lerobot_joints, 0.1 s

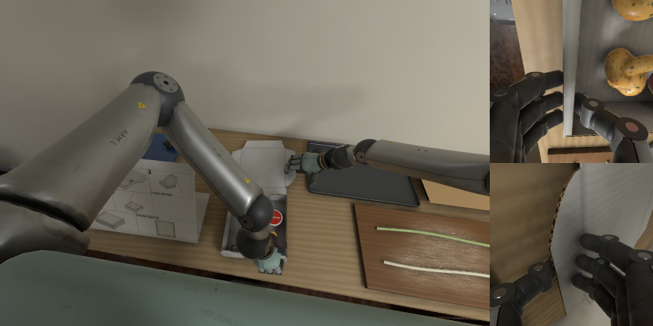R joints 75 37 -115 79 -19 11 47, 620 -110 48, 24 58 -78, -4 81 59, 11, tips 0 -18 144, 23 17 146, 0 11 147, -23 6 145. L joints 86 2 -127 123 -45 -35 19, 274 -57 69, 9 -29 -95, 100 1 10, 4, tips 0 8 144, 23 -15 146, 0 -14 146, -23 -13 146. Torso joints 932. Base. Head 9 54. Camera 128 9 748, 57 9 -82, 15 -99 0
{"right_j1.pos": 75.4, "right_j2.pos": 36.9, "right_j3.pos": -115.1, "right_j4.pos": 78.8, "right_j5.pos": -19.2, "right_j6.pos": 10.7, "right_j7.pos": 46.9, "right_grip.pos": 9, "right_thumb_x.pos": 0.0, "right_thumb_y.pos": -17.7, "right_thumb_z.pos": 144.3, "right_index_x.pos": 23.0, "right_index_y.pos": 16.8, "right_index_z.pos": 146.4, "right_middle_x.pos": 0.0, "right_middle_y.pos": 11.2, "right_middle_z.pos": 147.1, "right_ring_x.pos": -23.0, "right_ring_y.pos": 6.0, "right_ring_z.pos": 145.4, "left_j1.pos": 85.5, "left_j2.pos": 1.8, "left_j3.pos": -126.6, "left_j4.pos": 123.3, "left_j5.pos": -45.2, "left_j6.pos": -35.1, "left_j7.pos": 19.3, "left_grip.pos": 3, "left_thumb_x.pos": 0.0, "left_thumb_y.pos": 7.6, "left_thumb_z.pos": 144.0, "left_index_x.pos": 23.0, "left_index_y.pos": -15.1, "left_index_z.pos": 146.1, "left_middle_x.pos": 0.0, "left_middle_y.pos": -14.2, "left_middle_z.pos": 145.6, "left_ring_x.pos": -23.0, "left_ring_y.pos": -13.0, "left_ring_z.pos": 145.8, "t1.pos": 932.2, "forward.pos": 0.0, "left.pos": 0.0, "turn_left.pos": 0.0, "pan.pos": 8.6, "tilt.pos": 54.4}

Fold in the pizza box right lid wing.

{"right_j1.pos": 75.4, "right_j2.pos": 36.9, "right_j3.pos": -115.1, "right_j4.pos": 78.8, "right_j5.pos": -19.3, "right_j6.pos": 10.6, "right_j7.pos": 46.9, "right_grip.pos": 0, "right_thumb_x.pos": 0.0, "right_thumb_y.pos": 6.0, "right_thumb_z.pos": 133.2, "right_index_x.pos": 23.0, "right_index_y.pos": 5.2, "right_index_z.pos": 141.8, "right_middle_x.pos": 0.0, "right_middle_y.pos": -5.4, "right_middle_z.pos": 139.5, "right_ring_x.pos": -23.0, "right_ring_y.pos": -5.0, "right_ring_z.pos": 140.4, "left_j1.pos": 85.6, "left_j2.pos": 1.7, "left_j3.pos": -126.6, "left_j4.pos": 123.4, "left_j5.pos": -45.3, "left_j6.pos": -35.2, "left_j7.pos": 19.3, "left_grip.pos": 0, "left_thumb_x.pos": 0.0, "left_thumb_y.pos": -14.0, "left_thumb_z.pos": 131.4, "left_index_x.pos": 23.0, "left_index_y.pos": -0.4, "left_index_z.pos": 140.3, "left_middle_x.pos": 0.0, "left_middle_y.pos": -2.4, "left_middle_z.pos": 140.3, "left_ring_x.pos": -23.0, "left_ring_y.pos": -0.4, "left_ring_z.pos": 140.6, "t1.pos": 932.2, "forward.pos": 0.0, "left.pos": 0.1, "turn_left.pos": 0.0, "pan.pos": 8.6, "tilt.pos": 54.4}
